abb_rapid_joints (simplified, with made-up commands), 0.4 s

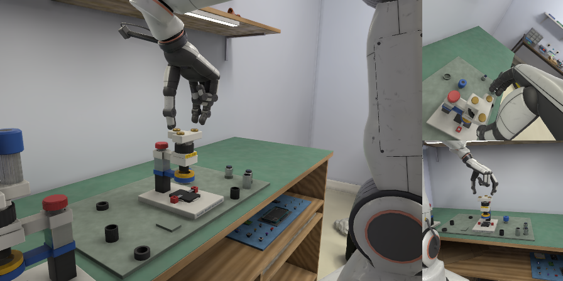R joints -24 0 95 -69 103 65, 554 72 251, 4 2 -100, 36 -93 -1, 89, tips 22 11 177, 33 121 178, 9 122 178, -14 57 94, -30 55 85. Torso joints 328. Base. Camera -117 462 359, 80 -56 -21, -57 -82 1
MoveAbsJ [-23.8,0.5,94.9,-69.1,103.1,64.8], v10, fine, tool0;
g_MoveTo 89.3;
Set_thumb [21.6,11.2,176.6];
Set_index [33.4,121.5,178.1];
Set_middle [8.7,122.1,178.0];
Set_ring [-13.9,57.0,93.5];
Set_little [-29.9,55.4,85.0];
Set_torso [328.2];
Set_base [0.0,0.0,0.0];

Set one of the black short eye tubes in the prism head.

MoveAbsJ [-31.7,-2.0,97.1,-68.0,99.1,61.0], v200, fine, tool0;
g_MoveTo 54.4;
Set_thumb [21.7,28.3,176.6];
Set_index [33.4,101.0,178.1];
Set_middle [9.0,101.6,178.0];
Set_ring [-14.0,57.1,93.7];
Set_little [-29.5,55.4,85.0];
Set_base [-0.1,0.0,0.0];
